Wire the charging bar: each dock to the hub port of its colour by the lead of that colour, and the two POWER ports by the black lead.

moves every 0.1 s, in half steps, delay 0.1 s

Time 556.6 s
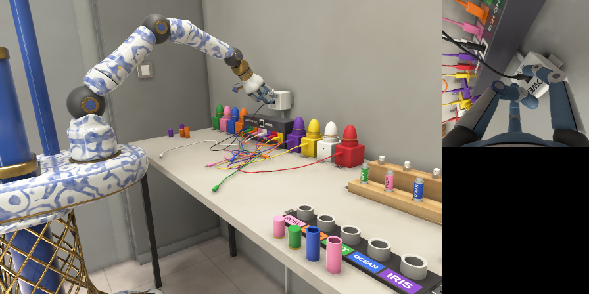C515 R545545593553579531568438540033t500528603i520510646m480510646e448470531

hold
hold
R479490487500504500500
R457480470500512502500
R449466445498526504500
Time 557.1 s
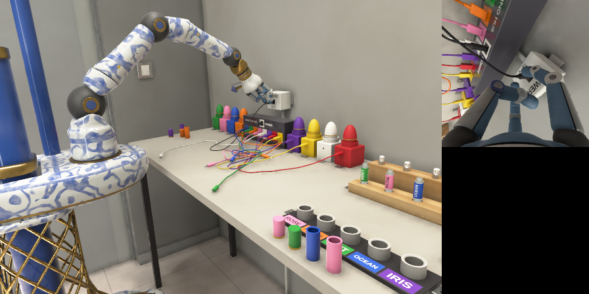C515 R541543590554579529569439537031t500528603i518510647m481510646e444465530

R454466424498542508500
R468488408498552510500
R483516401498558510500
R493536404497560512500
R494542410497562512500
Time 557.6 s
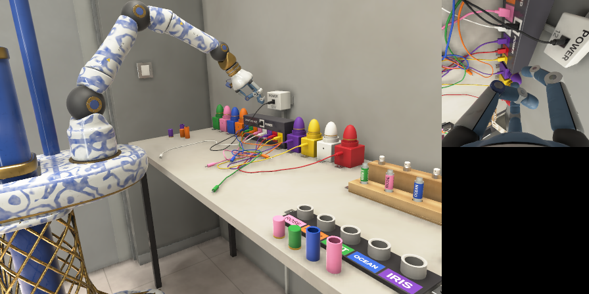C515 R534544567555584503584445503031t500528603i518510647m481510646e432459533

R496548410499562512500
R496552412502562510500
R498560414502560510500
R498568420502558510500
R499584432504554508500
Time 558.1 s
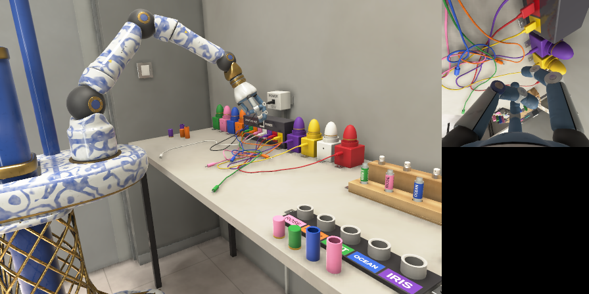C515 R532559543540589478578454457031t500528603i518510647m481510646e437466539

R500590452504546506500
R499576472502530504500
R500554490502516502500
R500528500
R500510500
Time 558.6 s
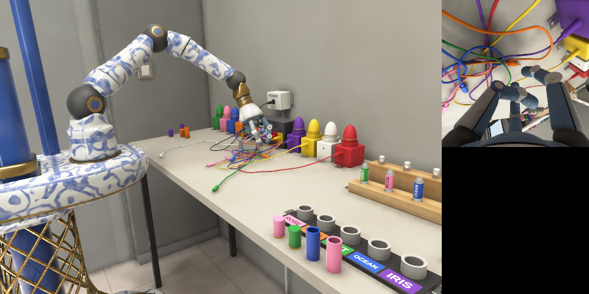C515 R532576536530591471566458438031t500528603i518510647m481510646e444477544

hold
hold
hold
R508508492504498504500
R517518485510496510500
R521526479513496515500
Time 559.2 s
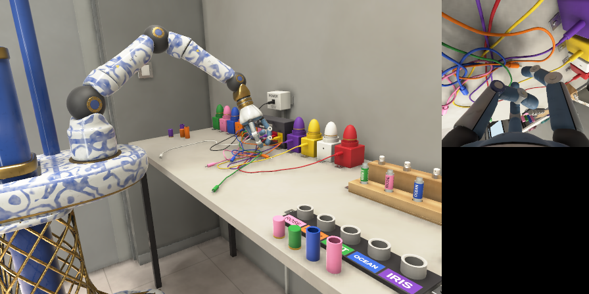C515 R533577535529592473567460438031t500528603i518510647m481510646e448477541

R519528479513496515500m501501501
R511526488
R502524496
R496520504
R496514504
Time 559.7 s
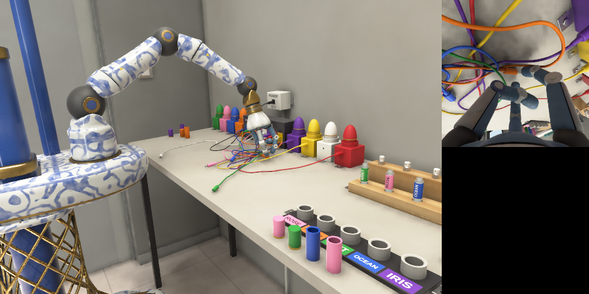C515 R536584532522595480571470437031t500528603i518510647m482511647e454480535

R494506506
R488502509
R485500513
R487498513
R492500510
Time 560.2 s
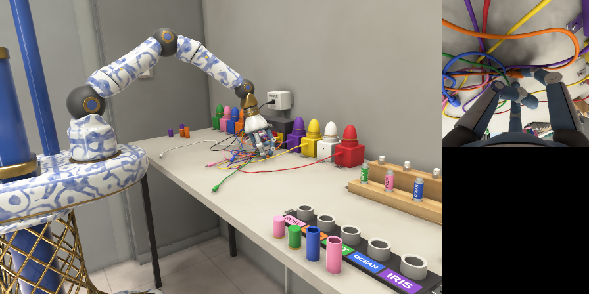C515 R533586535522595480571470437031t500528603i518510647m482511647e452480537

R494500504
hold
hold
hold
hold
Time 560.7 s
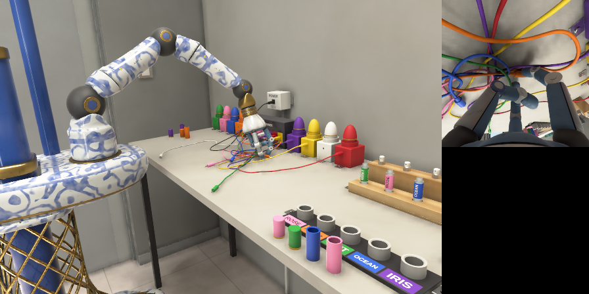C515 R532586536522595480571470437030t500528603i518510647m482511647e452480538

hold
R500500504500498500500
R500500508500494500500
R500502510500492500500
R502502510500492500500
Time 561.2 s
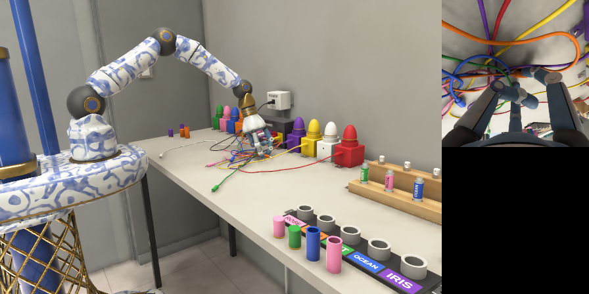C515 R532586536523595481573470438031t500528603i518510647m482511647e452480538

hold
hold
hold
hold
Ri482490494m517490494
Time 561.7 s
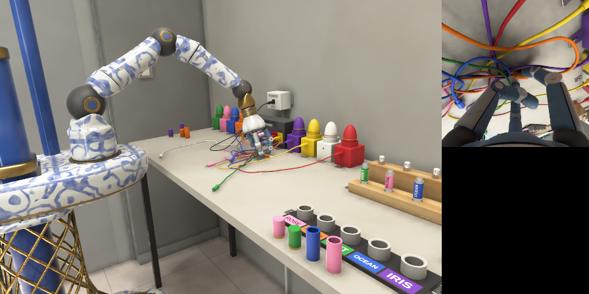C515 R532586538523595481575470441030t500528603i518510647m482511647e452480538

Ri481489493m519489492
Ri483490493m517490492
Ri480490488m520490488
Ri479492486m521492487
hold
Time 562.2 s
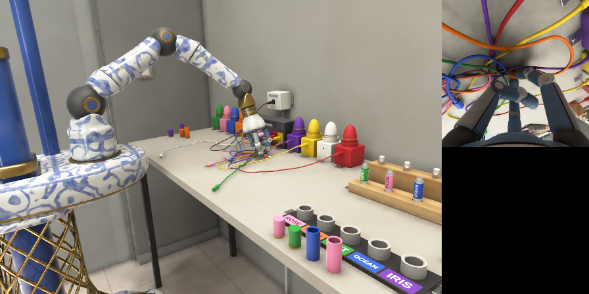C515 R533586538523595481575470441016t500528603i510501645m490501644e452480538

Ri479496487m520496488
hold
Rt500500499
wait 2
R504494496
R510486490
R517482485
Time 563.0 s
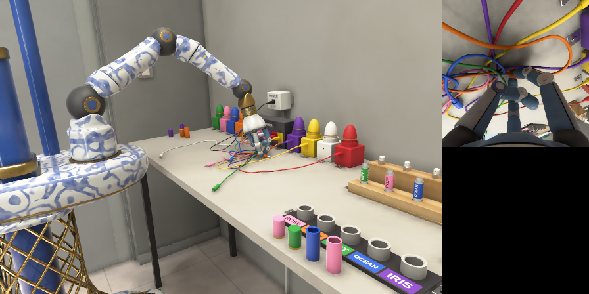C515 R533585537523595481575470441016t500528602i510500644m490500644e452480538

R519486483
R514492491
R506496496
hold
hold
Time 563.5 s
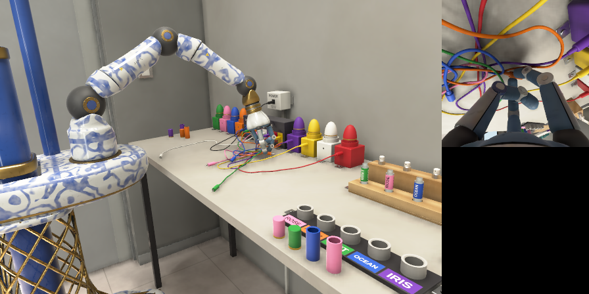C515 R536583535523595481575470441016t500528602i510499644m490500644e454480535

hold
R508496490
R521492477500504500500
R536488462500508500500
R542486452498510498500
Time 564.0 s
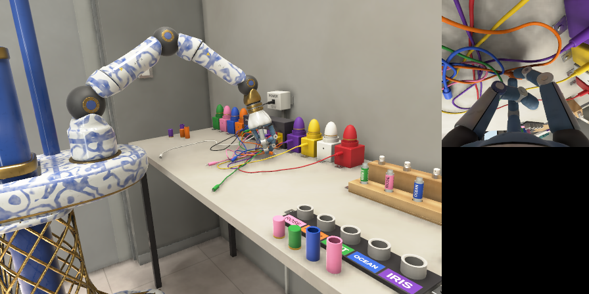C515 R539581531523595481574470439016t500528602i510499644m490500644e456481533

R543486442498512498500
R539488438498514498500
R535492438498516498500
R531494435498516496500
R529498431498514496500
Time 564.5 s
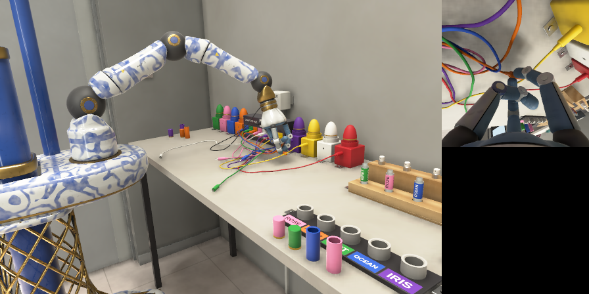C515 R550579516521595477565468431016t500528602i510499644m490499644e463486526

R529498431498514498500
R529498433498512498500
R527498437498510498500
R518498449498508498500
R512498467
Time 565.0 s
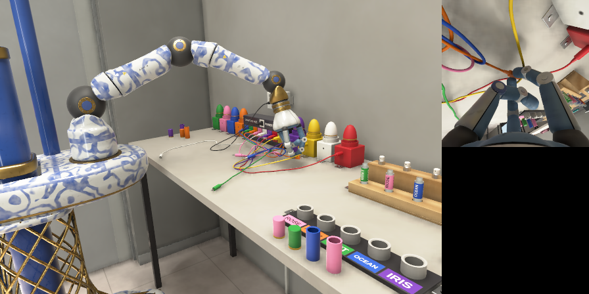C515 R557578499520594473556466424016t500528602i511497644m491497643e468491519

R505498480
hold
hold
hold
hold
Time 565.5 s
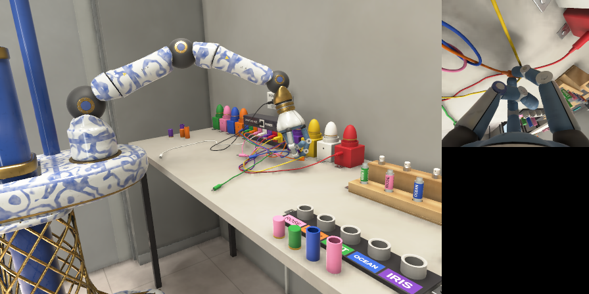C515 R558578496521594473555466424016t500528602i511495643m492497643e469491517

hold
hold
hold
hold
hold
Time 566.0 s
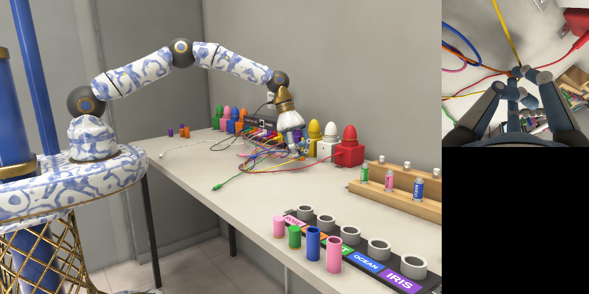C515 R558578496521594472555466424016t500528602i511495643m492498643e469491517

hold
hold
hold
hold
hold
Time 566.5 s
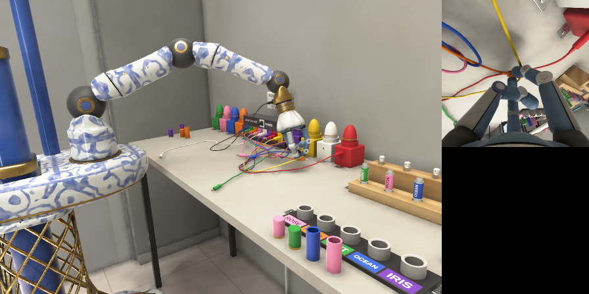C515 R558578496521594472555466424016t500528602i511495643m492498643e469491517

R496498506504500504500
R489496514508500506500
R485492519514498511500
R483488523519496515500
R483482521523496517500
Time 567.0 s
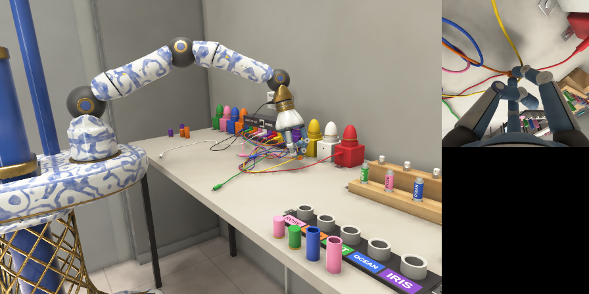C515 R556577498515597479557474422016t500528602i511495643m492500643e469490514

R483480519525496519500
R485476519525496519500
R487476517521496517500
R489480514515498513500
R491486512510498508500
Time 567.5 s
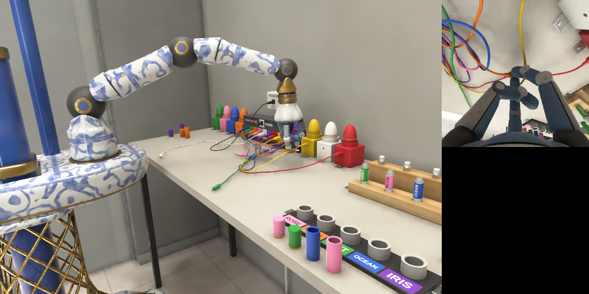C515 R552571504501600499562499422015t500528602i511495643m494502643e472492506

hold
hold
R498500500502500500500
hold
hold
